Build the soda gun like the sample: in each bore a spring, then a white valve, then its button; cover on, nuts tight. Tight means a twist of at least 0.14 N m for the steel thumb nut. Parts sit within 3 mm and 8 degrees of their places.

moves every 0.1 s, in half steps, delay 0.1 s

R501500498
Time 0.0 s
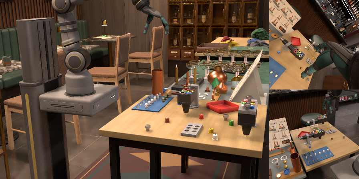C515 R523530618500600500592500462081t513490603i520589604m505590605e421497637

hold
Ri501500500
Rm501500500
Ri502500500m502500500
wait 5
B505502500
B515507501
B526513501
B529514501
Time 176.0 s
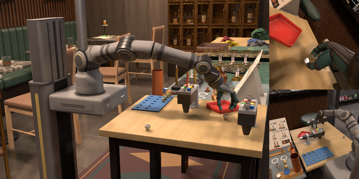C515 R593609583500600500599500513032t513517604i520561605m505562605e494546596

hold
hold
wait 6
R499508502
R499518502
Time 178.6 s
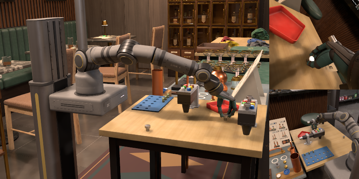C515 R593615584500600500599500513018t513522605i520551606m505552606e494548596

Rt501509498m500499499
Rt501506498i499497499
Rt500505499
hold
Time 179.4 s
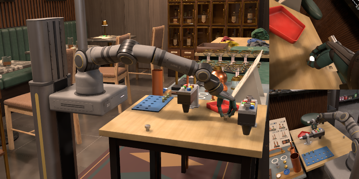C515 R593613584500600500599500514016t513523604i520551606m505553605e494547596

R464412509500468500500
R447404515500450500500m500497499
R435412520500438500500t501506499
R427424522502430501500t501507499i499496499
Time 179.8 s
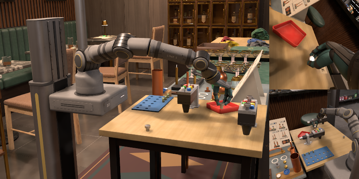C515 R586599586500600499593500536016t513523604i520551606m506553605e487540592

R424434523502428501500
R424444523502426501500t500507498e466496475
R424452523502426501500
R424458523502426501500
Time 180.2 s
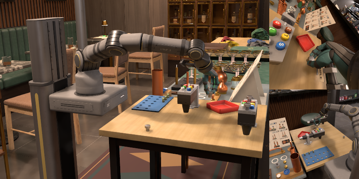C515 R574589590500600499571500570016t513524604i520552606m506553605e481538588

R424462523502426501500
R425466525502426501500
R425472525502428501500
R429478523502432501500
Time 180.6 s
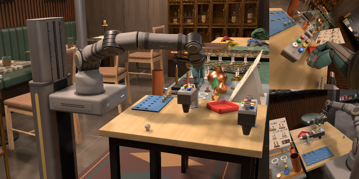C515 R562583593500600500537500593016t513524604i520551606m506553605e479537586

R435486520502438501500
R450498515500452500500
R465508512500466500500
R481510505
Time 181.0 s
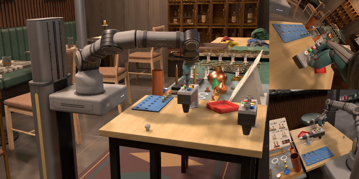C515 R553582596501600500508500600016t513524604i520551606m506553605e477536585

R492506502502492501500
hold
hold
hold
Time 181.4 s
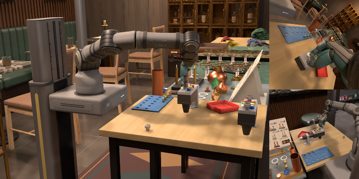C515 R552583597500600500504500600016t513524604i520551606m506553605e477537585

R497502501
R496504502
R496508502
R499510502
R500512500
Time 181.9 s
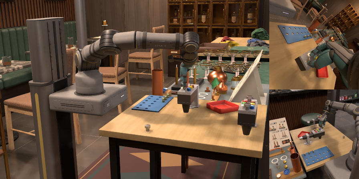C515 R551584597500600500504500600016t513524604i520551606m506553605e476537585

R500510500
R500506500
hold
hold
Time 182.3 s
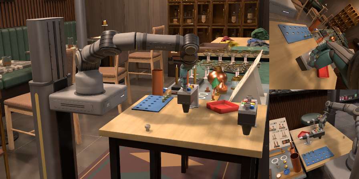C515 R551585597500600501504499600016t513523604i520551606m506553605e476537584

hold
Re504486509
Re507470520
R500500500e510456531
Re514454536
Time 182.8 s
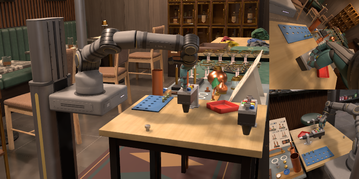C515 R551585597500600501504499600016t513523604i520551606m506553605e477533587

Re516456540
Re518460541
Re519464543
Re517472538
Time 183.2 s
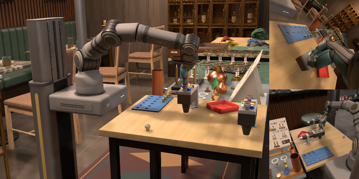C515 R551585597500600501504499600016t513523604i520551606m506552605e480526594

hold
hold
hold
hold
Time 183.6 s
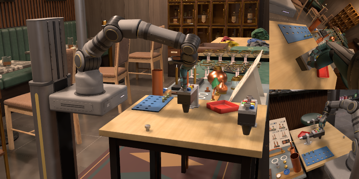C515 R551585597500600500504499600016t513523604i520551606m506553605e481524597

R501500498499530502500t501509498i500496499m499496498
R503500499499564502500t502511498i500495499m499495498
R501500498499600502500t502511497
R501500498500618500500i499495498
R501500498500628500500t501511497
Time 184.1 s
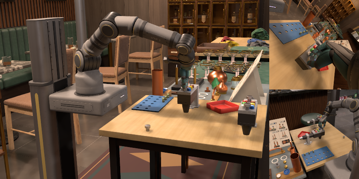C515 R551585597500600500539500592015t513524604i521551606m505552605e473515599

R500500500498632499500
R500500500498632499500
R499500497498630499500
R499500497500620500500
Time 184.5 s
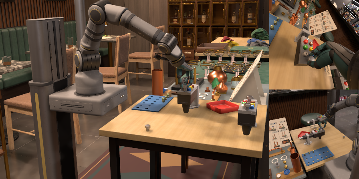C515 R552585597500600500591501541015t512524604i520551605m505552605e463503612

R499500497500608500500
R498500499500596500500
R498500499498588499500
R498500499498582499500
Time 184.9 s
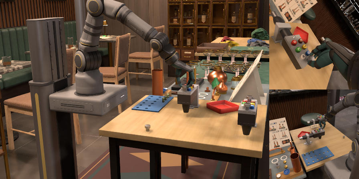C515 R551585597499600500598501480015t513525604i521552605m505553605e462499625

R500500500499580502500
R500500500499588502500
R499498497496600502500t501508498i498492498m500493497
R499498497495614501500
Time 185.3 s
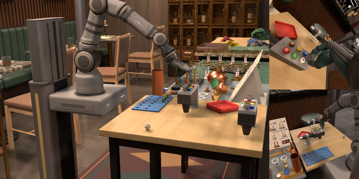C515 R551585597500600502578501437015t513526604i521552606m505554605e465499633

R499498497495624501500
R499498497496630502500
R499498497496632502500
R498498499496632502500
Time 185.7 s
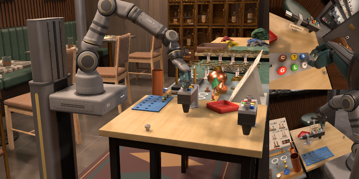C515 R552585597501600501519501402015t513525604i521552606m505553605e477505638

R497498501497632501500
R497498501499616502500t500505499i499497499m500497499
R499498502499588502500t500501500i500501500m500501500
R499498502499554502500t500499500
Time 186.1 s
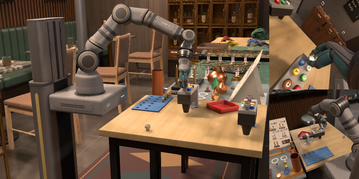C515 R552585597500600500449500414016t513524605i521552606m505553605e491516639

Rt500498500i500501500m500502500
Rt500498500i500501500m500502500
Rt500497500i500502500m500503500
R498500499i500504500
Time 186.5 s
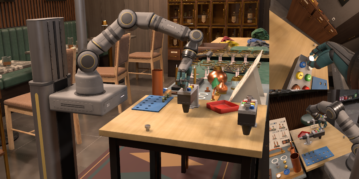C515 R552585597500600499435499424020t513522605i521554606m505555605e493518639

Rm500502500
Ri499504499
hold
Ri499501499m501501500
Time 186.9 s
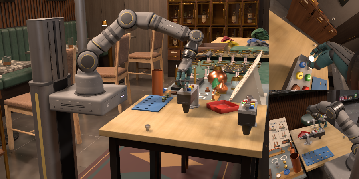C515 R551585597500600499436499424025t513520605i520558606m505557605e493518639

R501496498502482501500
R499492497503448499500
R499488497503410499500
R499488497501382498500
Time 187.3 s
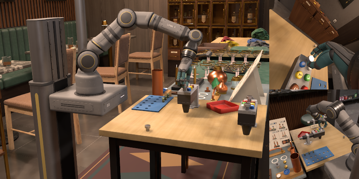C515 R552585597500600500448500415026t513520605i520559605m506558605e489513639

R499490497500364500500
R500494500500358500500
R499498502500356500500
R499500502501358498500
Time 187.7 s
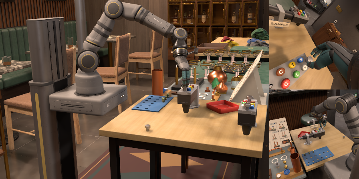C515 R552583597499600500521501402026t513520605i520559605m506558605e473502637

R500500500501366498500
R501500498501386498500e451484457
R500498496501402498500
R500498496501414498500
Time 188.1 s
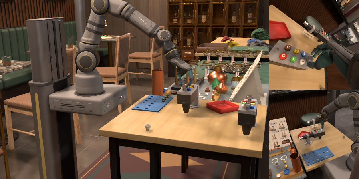C515 R551584597499600500581501442026t513520605i520559605m506558605e463499631

R500498496501414498500e483504442
R502498497501412498500
R504498498501410498500
R505496499504396498500
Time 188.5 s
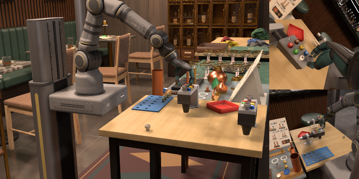C515 R551584597499600499599501487026t513520605i520559605m506558605e461500621

R504496500504378498500
R503498499504362498500
R501500498502356497500t500502500m500499500
R499506497501354498500t500506500i500496500m500495500
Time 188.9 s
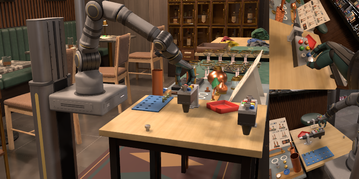C515 R552583597499600500585501552026t513520605i520559605m506558605e465508605

R499508497501354498500
R499510497500378500500t500505500m500495500
R499508497500412500500t500499500i500496500m500495500
R498508499499472502500i500496500m500495500
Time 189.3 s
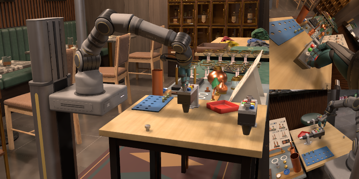C515 R552584596501600500524500597017t513525605i520555605m506553605e477522596

R499506502499534502500m500501500
R498504499499588502500t499505499i500501500m500499499
R498502499499624502500t500510498i500500499m500498499
R498500499502640501500t501513497i500499499m500495498
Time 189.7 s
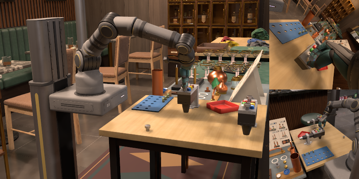C515 R552585597500600500540500592017t512523605i520554605m506553605e471516598

R498500499502646501500i499497499
R500502500500644500500t503512497m499494498
R497502501499644502500i499496499
R497502501499630502500
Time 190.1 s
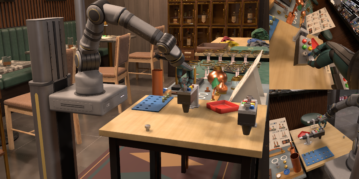C515 R552585596499600500594501533015t512525605i520554605m505552605e462503613

R499500502500612500500
R500500500499594497500
R501500503498584499500
R501500503498582499500
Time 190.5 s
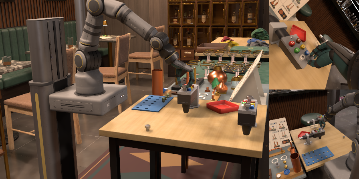C515 R551585596499600501596501470015t513526604i520554605m505552605e462499627

R502500501500584500500
R500500500498586499500
R501500498497598501500
R501500498497618501500
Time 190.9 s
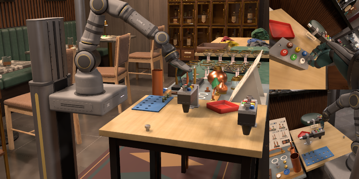C515 R551585597500600502572501430015t513526604i520554605m505553605e466500633

R503500499497634501500
R503500499497644501500
R501500498496646502500
R501500498498648503500t502510497
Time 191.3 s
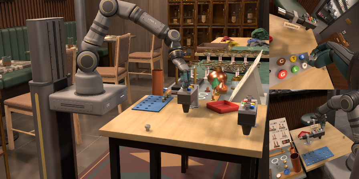C515 R551585597501600501506501400015t513525605i520554605m505552605e480506638

R500500500499628502500t501505499i500498500m500498499
R500500500499596502500t500501500i500501500m500501500
R500500500499556502500t500499500i500502500m500501500
R500500500499528502500t501499500i500502500m500502500
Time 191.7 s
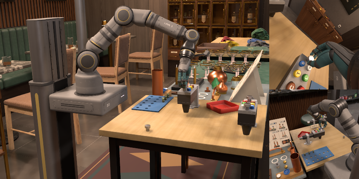C515 R551585597501600500441501419017t512524605i520554605m505553605e492517637

Rt501498500i500503500m500502500
Rt501497500i500504500m500503500
Ri500502500m500503500
Rm500504500
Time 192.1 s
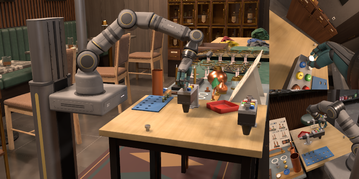C515 R551585597500600500435500424023t513521605i520558605m505556605e493518637

R501498498500492500500
R501494498500462500500
R499490497500426500500
R498488499500390500500
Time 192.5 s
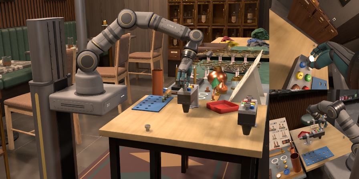C515 R552585597500600500443500418026t513520605i520558605m505559605e490515638

R498488499500368500500i500501501
R500492500500358500500
R498496499501354498500
R498500499503354499500
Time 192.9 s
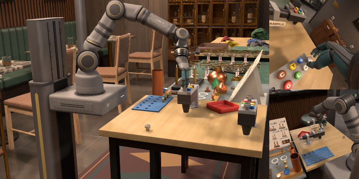C515 R552583596500600500512500401026t513520605i520559606m505559605e474503637

R499500502503358499500
R500500500501376498500e444482458
R501498498499396497500
R500498496499412497500e473498447
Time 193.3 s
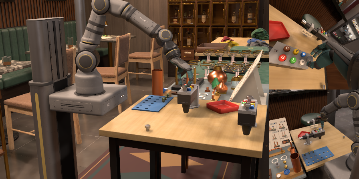C515 R551584597499600501579501438026t513520605i520559606m505559605e463499631

R502498497501416498500
R502498497501414498500
R504498498503410499500
R504496498504400498500
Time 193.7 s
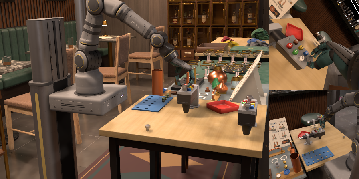C515 R551584597499600499598501483026t513520605i520559606m505559605e460500621

R504496498504384498500
R504496498504366498500
R504500498504356498500t499500500
R501504498503354499500t499506500i500493500m500495500
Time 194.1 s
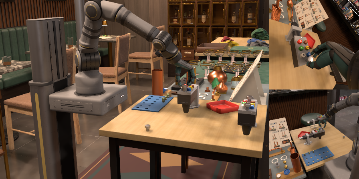C515 R552583597499600499588501547026t513520605i520559606m505559605e463508604

R499508497501354498500
R499508497501370498500t500506500i500492500m500495500
R499508497500400500500t500501499i500492499m500494499
R498508499501452503500i500497499
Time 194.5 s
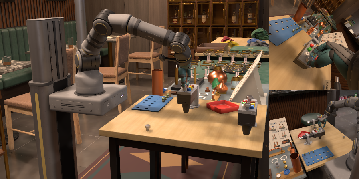C515 R552584597501600500528500596016t513525605i520553606m505554606e476523594

R500508500499516502500m500495500
R498506499499574502500t500505499i499496499m501500500
R498504499500616500500t501510498i499494498m500499499
R498504499500638500500t502514497i499492498m500497498
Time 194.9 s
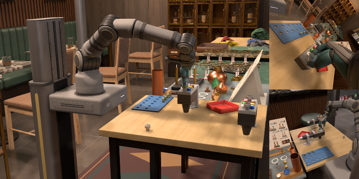C515 R552585597500600500535500594016t512523604i520551606m505552606e471518595

R498504499500646500500m500496498
R498504499499646502500
R498506499501646503500
R498504499499638502500t504512497m500495498
